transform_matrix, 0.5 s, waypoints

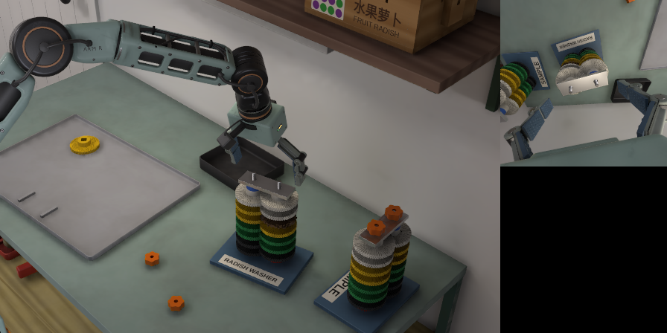R 686 -138 244, 28 6 -96, -25 97 -1, 138. Base. Camera -165 -939 1116, 57 57 -59, 71 -70 0
matrix: -0.929 -0.248 0.276 0.686 -0.241 0.969 0.060 -0.138 -0.282 -0.010 -0.959 0.244; gripper: 0.138
base: 0.000 0.000 0.000

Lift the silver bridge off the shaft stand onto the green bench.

matrix: -0.929 -0.248 0.276 0.684 -0.240 0.969 0.060 -0.137 -0.282 -0.010 -0.959 0.213
